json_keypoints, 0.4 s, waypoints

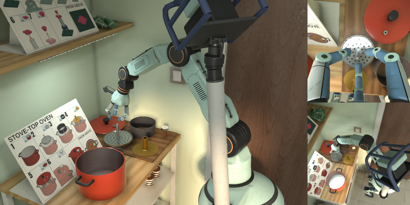R 592 -35 158, 33 8 -94, -27 -95 -17, 38, tips 0 -27 146, 23 13 146, -23 13 146. Base. Camera -399 1048 900, 52 -75 -42, -82 -57 0
{"arm": {"points": [552.4, -44.0, 270.6, 599.7, -7.2, 162.7, 584.2, -62.1, 152.7], "thumb": [0.0, -27.5, 146.3], "index": [23.1, 13.3, 146.4], "middle": [-23.1, 13.4, 146.4]}, "base": [0.0, 0.0, 0.000]}

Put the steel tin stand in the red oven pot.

{"arm": {"points": [547.7, -43.4, 269.7, 595.3, -5.7, 162.0, 579.2, -62.6, 151.7], "thumb": [0.0, -27.9, 146.7], "index": [24.5, 14.0, 146.8], "middle": [-24.4, 14.0, 146.8]}, "base": [0.2, -0.1, 0.000]}
